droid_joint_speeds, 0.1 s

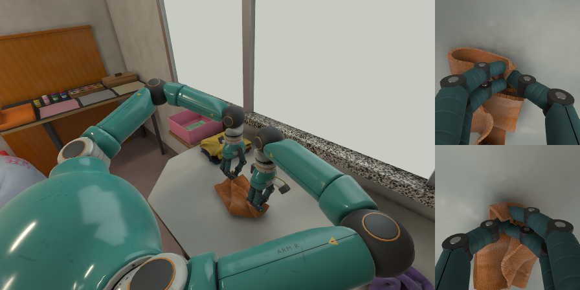R joints 121 62 -73 110 -78 91 75, 472 -109 51, -7 1 -100, -100 -2 7, 0, tips 0 -6 143, 12 8 146, -12 3 145. L joints 137 52 -94 98 -72 79 65, 512 54 48, -3 0 -100, 99 -11 -3, 0, tips 0 8 144, 12 -10 146, -12 -8 146. Torso joints 274. Base. Camera 105 -405 598, 50 66 -56, 77 -64 -8

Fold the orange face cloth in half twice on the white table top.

[0.01, 0.04, 0.11, 0.00, 0.03, 0.09, -0.69, 1.00, 0.000, 0.000, 0.000, 0.000, 0.000, 0.000, 0.000, 0.000, 0.000, 0.08, 0.02, 0.03, 0.00, 0.02, 0.07, 0.08, 1.00, 0.000, 0.000, 0.000, 0.000, 0.000, 0.000, 0.000, 0.000, 0.000, 0.000, 0.000, 0.000, 0.00]
